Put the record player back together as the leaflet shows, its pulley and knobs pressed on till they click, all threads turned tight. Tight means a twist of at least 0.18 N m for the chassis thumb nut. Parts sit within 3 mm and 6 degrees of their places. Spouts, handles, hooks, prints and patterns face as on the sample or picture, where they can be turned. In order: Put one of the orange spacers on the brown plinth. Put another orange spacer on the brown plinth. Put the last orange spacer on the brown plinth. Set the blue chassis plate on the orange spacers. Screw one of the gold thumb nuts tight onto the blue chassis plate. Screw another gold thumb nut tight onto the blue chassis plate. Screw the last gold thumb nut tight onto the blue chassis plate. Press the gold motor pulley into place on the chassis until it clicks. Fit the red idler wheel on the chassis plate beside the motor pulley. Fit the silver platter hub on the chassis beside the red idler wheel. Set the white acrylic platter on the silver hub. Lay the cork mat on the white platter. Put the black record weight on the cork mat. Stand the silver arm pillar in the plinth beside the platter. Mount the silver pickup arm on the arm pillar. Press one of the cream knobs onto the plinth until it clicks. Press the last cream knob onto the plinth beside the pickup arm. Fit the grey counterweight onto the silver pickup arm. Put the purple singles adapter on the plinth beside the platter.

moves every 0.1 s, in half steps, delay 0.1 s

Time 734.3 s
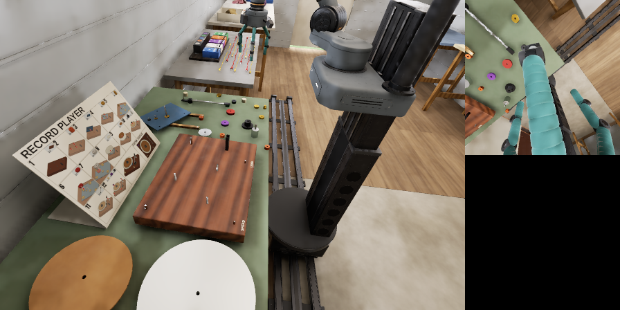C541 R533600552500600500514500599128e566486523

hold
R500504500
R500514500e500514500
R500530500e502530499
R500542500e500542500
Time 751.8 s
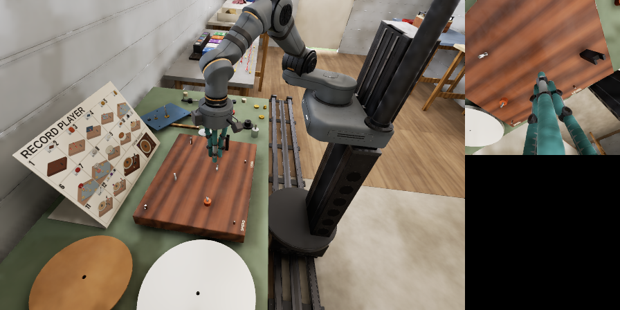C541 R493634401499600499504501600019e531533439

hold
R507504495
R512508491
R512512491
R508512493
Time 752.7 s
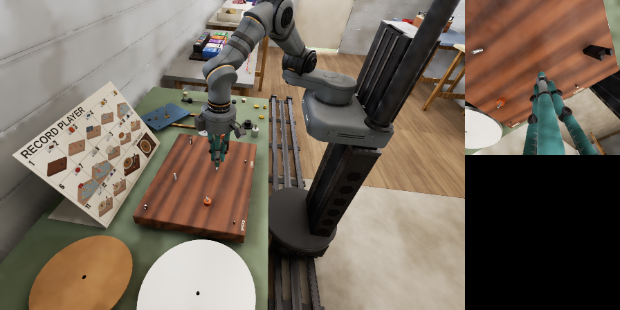C541 R496638399499600500504501600019e531535437

R500514500
R500512500
R500508500
hold
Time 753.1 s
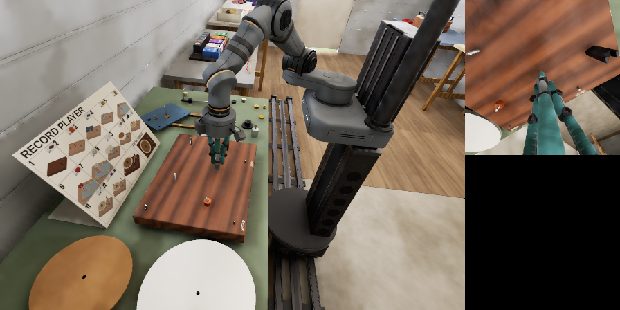C541 R496641399499600499504501600019e531536436

hold
hold
R500512500
R500524500
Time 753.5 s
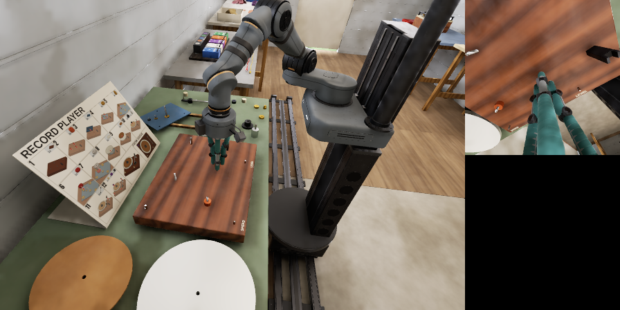C541 R496642399499600499504501600019e531537436

R500528500
R500524500e497520499
R500514500
hold
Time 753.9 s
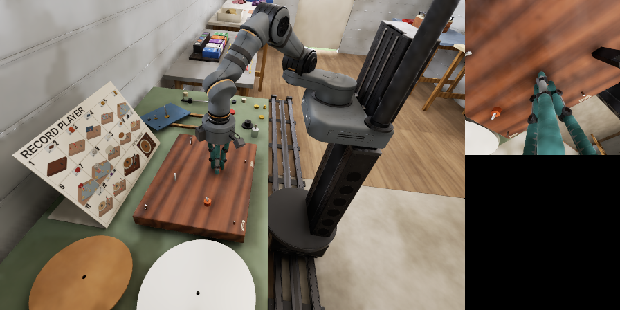C541 R496646399499600499504501600019e530540435

hold
R500500500500500500512
hold
hold
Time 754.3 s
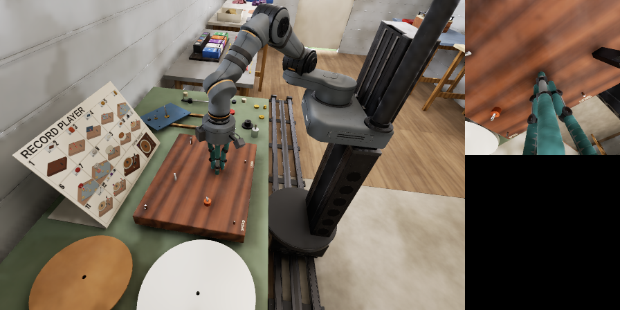C541 R496646399499600499504501600026e530540436

hold
hold
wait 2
R498478501
R496454508
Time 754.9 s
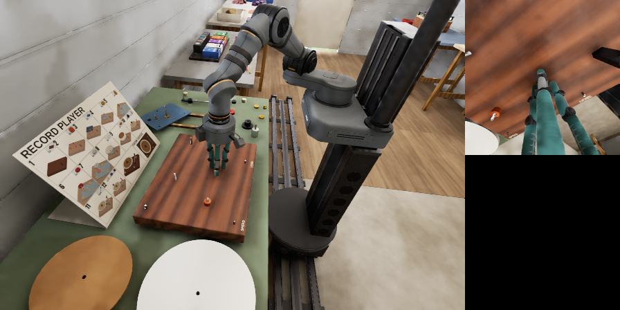C541 R496646399499600499504501600032e530539436

R490440536
R480440567502500499506
R474460593
R475484605
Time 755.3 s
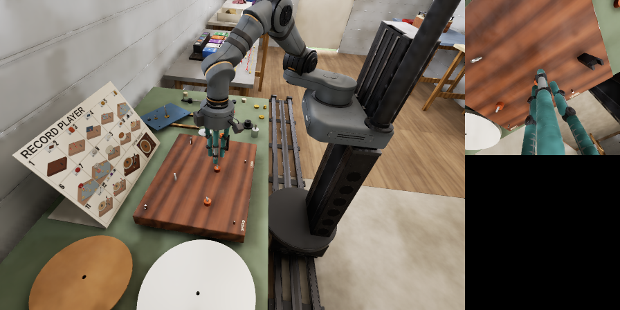C541 R493634409499600499504501600036e532531446

R483502611
R492512612
R500522611
R508528608
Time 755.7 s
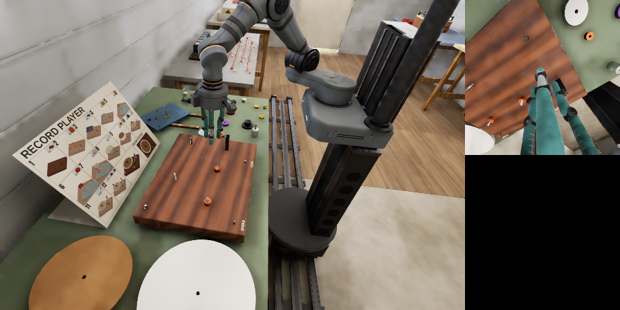C541 R490635433499600499504501600038e533529461

R518532606
R524532606
R531538602
R533542590e515512552
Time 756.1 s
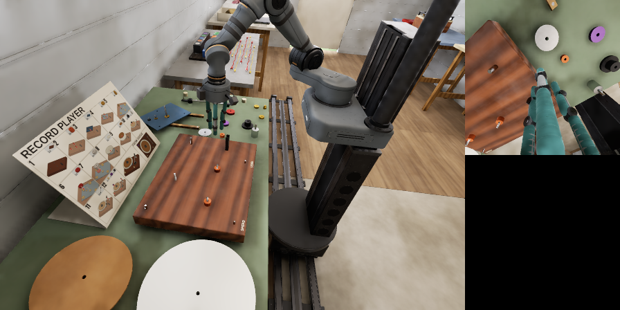C541 R494642456499600500504500600038e535528474

R528544564
R518540538499500498500
R507524514
hold
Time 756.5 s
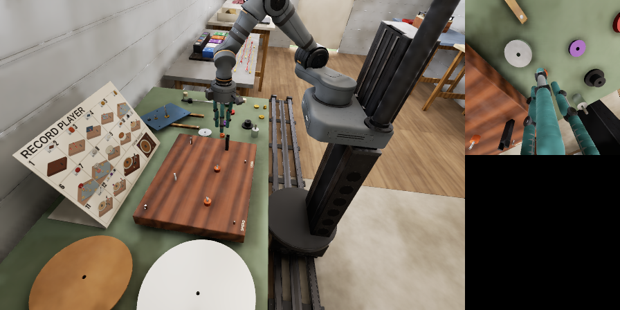C541 R499651468500600499504501600038e535532480

hold
hold
R500510500
R502522499
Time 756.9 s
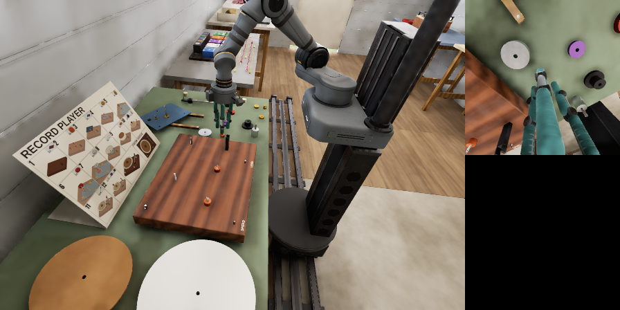C541 R499651468500600499504501600038e535532479

R502534499
R500540500
R500532500
R500518500501500502462
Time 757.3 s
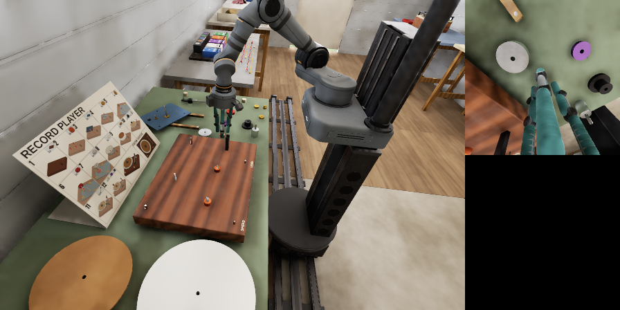C541 R499659468500600500504500600038e532537478

R500508500
R502504499500500500500
hold
hold
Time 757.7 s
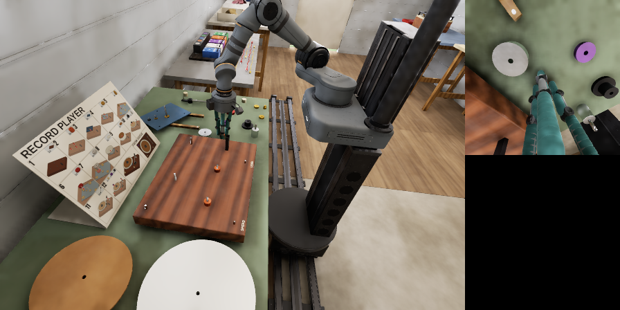C541 R499660468500600500504500600021e531538478

hold
R499482498
R496460495
R488436479
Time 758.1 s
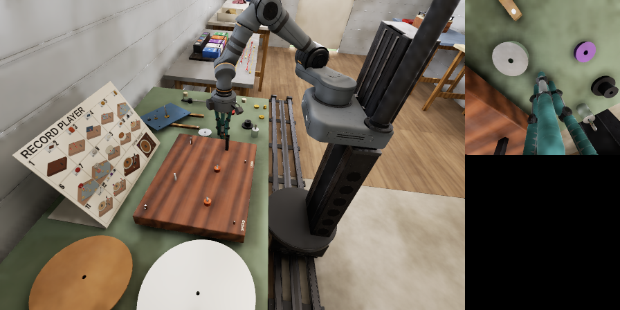C541 R499658468499600500504500600020e533535478

R478424459500502500500
R468432437
R460452421
R454472410
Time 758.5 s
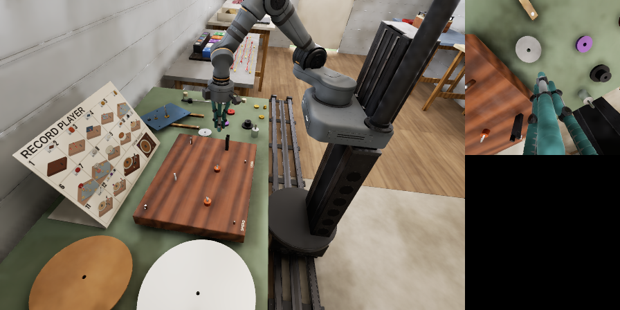C541 R494643458499600499505501600019e534529472

R453486407500502500500
R452490405
R452490405
R453490407501502502500
